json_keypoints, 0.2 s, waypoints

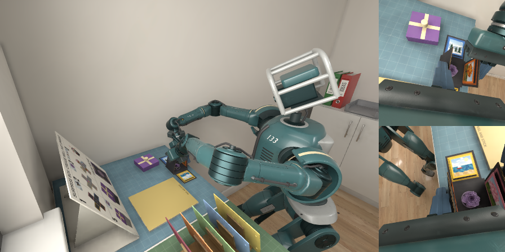R 452 -102 29, -43 49 -76, 75 67 1, 0. L 526 -41 77, 45 -49 -74, -74 -68 0, 0. Base. Camera 402 742 624, 5 -90 -42, -100 -7 3
{"right": {"points": [503.7, -160.9, 119.8, 444.7, -108.2, 29.0, 459.7, -94.9, 29.2]}, "left": {"points": [472.4, 18.3, 166.5, 519.1, -47.8, 77.3, 533.8, -34.2, 77.2]}, "base": [0.0, 0.0, 0.000]}

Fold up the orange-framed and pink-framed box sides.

{"right": {"points": [500.3, -162.3, 112.4, 439.7, -109.9, 22.5, 454.6, -96.5, 22.4]}, "left": {"points": [460.0, 6.4, 162.9, 506.2, -60.0, 73.8, 521.0, -46.6, 73.7]}, "base": [0.0, 0.2, 0.000]}
